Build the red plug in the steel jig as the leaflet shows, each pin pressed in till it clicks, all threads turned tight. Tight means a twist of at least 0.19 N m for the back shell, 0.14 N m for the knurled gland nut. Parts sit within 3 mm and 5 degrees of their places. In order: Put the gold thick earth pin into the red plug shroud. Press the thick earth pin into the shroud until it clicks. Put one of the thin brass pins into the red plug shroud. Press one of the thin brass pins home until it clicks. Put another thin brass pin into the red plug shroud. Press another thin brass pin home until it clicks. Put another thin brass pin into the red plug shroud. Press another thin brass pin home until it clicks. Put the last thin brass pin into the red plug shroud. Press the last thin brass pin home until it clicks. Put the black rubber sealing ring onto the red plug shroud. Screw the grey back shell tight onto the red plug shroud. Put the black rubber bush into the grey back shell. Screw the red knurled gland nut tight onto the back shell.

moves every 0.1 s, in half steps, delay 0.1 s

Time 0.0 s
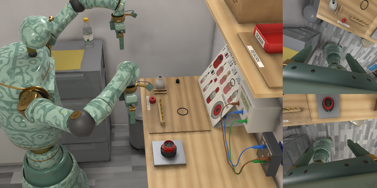C539 R481739507499600500521501402110e444695446 L466718621500600501520501402110e409680662

hold
R498500499 L498500499
B502499499
B505497497
B508496495
B510495494
L500498500 B512494493
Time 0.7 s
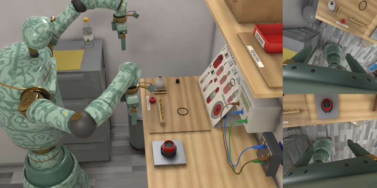C539 R484739504499600500520501402110e446695444 L470718619500600501519501402110e414680661

B514493491
R500498500 B516492490
B517491489
L500500500 B519490488
B521490487
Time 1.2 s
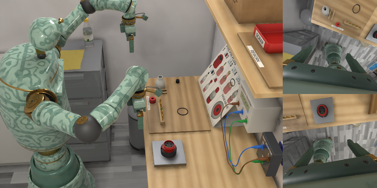C539 R492739497499600500516501401110e452695438 L482718612500600501515501401110e428680656

B522489486
B523488485
B524488485
B525487484
B526487484
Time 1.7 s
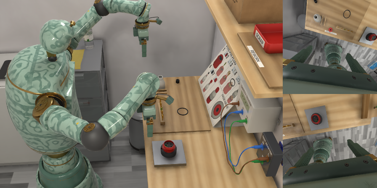C539 R502739485500600500510501401110e459695429 L500718601500600501510501400110e447680648

B526487484
B526487484
B525487484
B525487484
B525487485
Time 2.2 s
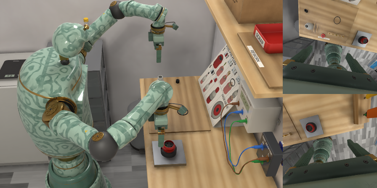C539 R513739472500600501504501400110e466695418 L517718587500600501503501400110e468680637

B523488486
B522489486
B521489486
B520490487
B518491489
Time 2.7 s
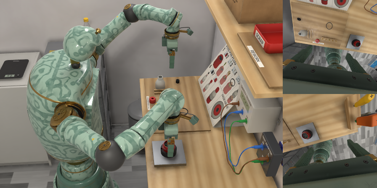C539 R522739460500600501499501400110e472695409 L532718575500600501498501400110e486680628

B516492490
B514493491
B512494493
B510495494
B508496495
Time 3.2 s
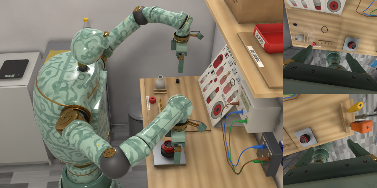C539 R527739453500600501496501400110e476695403 L541718567500600501495501400110e496680621

B505498497
B502499499
hold
hold
hold
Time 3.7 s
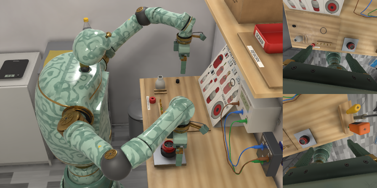C539 R528739452500600501495501400110e476695402 L542718566500600501495501400110e498680620

hold
R481496493500508500500 L487522507500498500460
R459492484500518500500 L476548512500496500460
R441488474500526500500 L469572516500496500460
R431486469500532500500 L467586517500496500460
R423486465500536500500 L467594517499496502460
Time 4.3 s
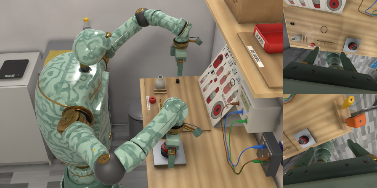C539 R518737447500600501481500402110e467697396 L537730569501600501497501400052e496688628

R423484465500536500500 L467594517499496502481
R425484466502534501500 L467592517500496500500
R429486468501532503500 L467592517500496500500
R443490475499526502500 L469594518500496500500
R461492484499518502500 L469594518500496500500
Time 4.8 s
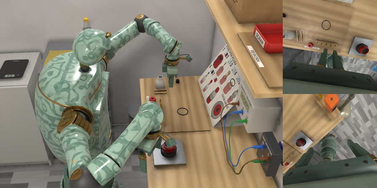C539 R499734439500600501451501413110e450702389 L529756573500600500501500400018e494702637

R480494492499510502500 L471596517500496500500
R495498497 L475592514500496500500
L479584510500496500500
L486570506500496500500
L493546505
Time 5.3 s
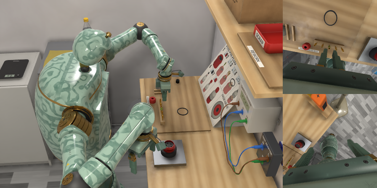C539 R496733437500600500446500416110e449702388 L522780577500600501505501400018e492714641

L496526503498498499500
L500512500
L500504500500500500500
L500500500
hold
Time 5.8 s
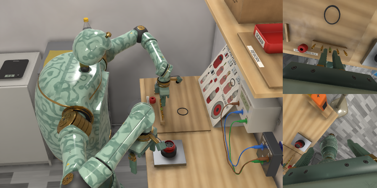C539 R496733437500600500446500416110e449702388 L522786577500600500506500400018e492716641

hold
L499512497
L498526495
L499528497
L498524499
L498514499
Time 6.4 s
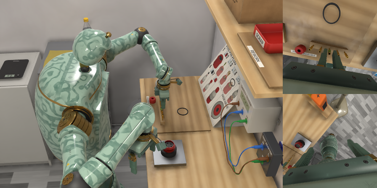C539 R496733437500600500446500416110e449702388 L522791577500600500506500400018e493719640

hold
hold
L500498500500500500482
hold
hold
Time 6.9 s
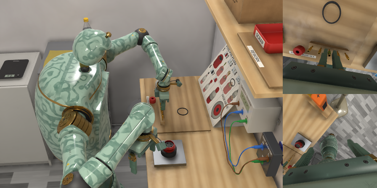C539 R496733437500600500446500416110e449702388 L522792576500600500506500400009e493720640

hold
hold
L499488502
L499474502
L498462499
L499452497
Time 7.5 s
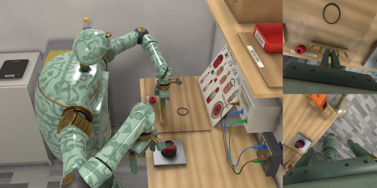C539 R496733437500600500446500416110e449702388 L522787576500600500506500400009e493717641

L499438488
L500428473
L502432443
L503446416
L504466401
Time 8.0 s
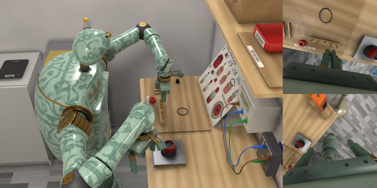C539 R496733437500600500446500416110e449702388 L522771565500600501506501400009e499707633

L503482394
L502490391e553492406
L504492392
L504496392
L504496392498502499500
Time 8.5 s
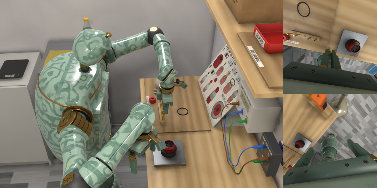C539 R496733437500600500446500416110e449702388 L523768536500600501506501400009e512703606

L504498392
L503500394
L503508407
L503516428
L502520461
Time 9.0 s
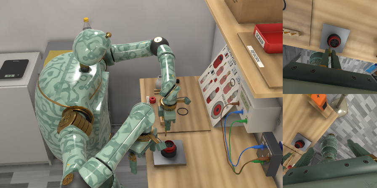C539 R496733437500600500446500416110e449702388 L524769510500600501505501400009e516703581

L501518489
L502512501e503518504
L501508503
hold
hold
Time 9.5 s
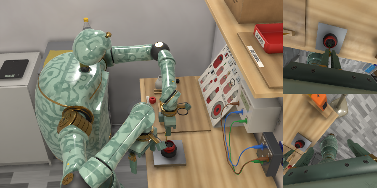C539 R496733437500600500446500416110e449702388 L524772509500600500505500400009e516706580

hold
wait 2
L500514500
L500528500
L498530499
L498526499
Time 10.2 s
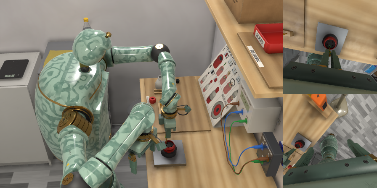C539 R496733437500600500446500416110e449702388 L524777508500600500505500400009e517709579

L499538502
L499548502
L500544500
L500530500
L497514501
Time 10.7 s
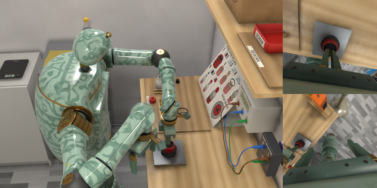C539 R496733437500600500446500416110e449702388 L524787509500600500505500400009e517716579

hold
hold
L500500500
L500500500500500500510
L500500500500500500505
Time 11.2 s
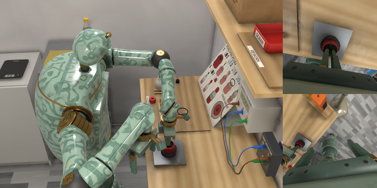C539 R496733437500600500446500416110e449702388 L524788509500600500505500400019e517717579

L500496500
L497480501
L496466503
L496476512
L495498518
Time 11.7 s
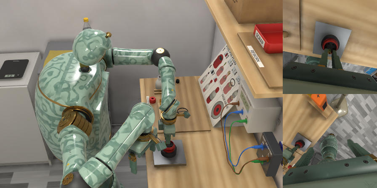C539 R496733437500600500446500416110e449702388 L524783509500600500505500400014e517713580

L497512514
L497520505
L499522502
L499522502
R500500500 L500522500
